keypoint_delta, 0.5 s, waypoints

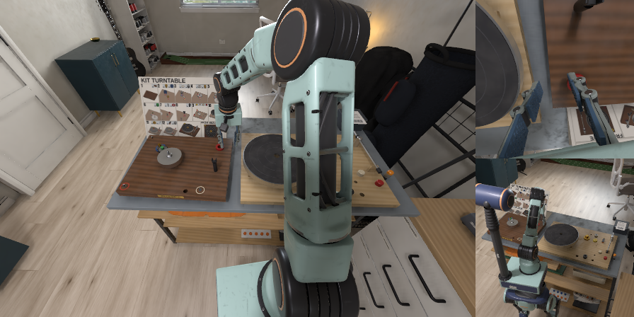R -38 530 573, -2 99 11, -99 0 -14, 48. Base. Camera 640, 0 74 67, 100 0 0

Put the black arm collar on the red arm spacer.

R681497424504502466506500513
